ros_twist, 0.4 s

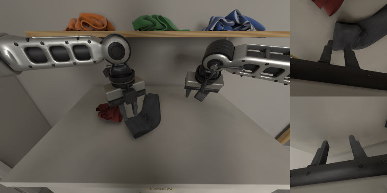R 513 -216 884, 48 -13 -87, 27 96 0, 49. L 399 52 877, 4 -6 -100, 50 -86 8, 27. Base. Head 0 32. Camera 130 0 1118, 85 0 -53, 0 -100 0

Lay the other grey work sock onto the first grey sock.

right_twist: {linear: {x: 0.000, y: 0.000, z: 0.000}, angular: {x: 0.00, y: 0.00, z: 0.00}}
right_gripper: {position: 0.049}
left_twist: {linear: {x: 0.000, y: 0.003, z: -0.036}, angular: {x: -0.07, y: -0.03, z: 0.00}}
left_gripper: {position: 0.040}
cmd_vel: {linear: {x: 0.000, y: 0.000}, angular: {z: 0.000}}
head: {pan: 0.00, tilt: 0.00}
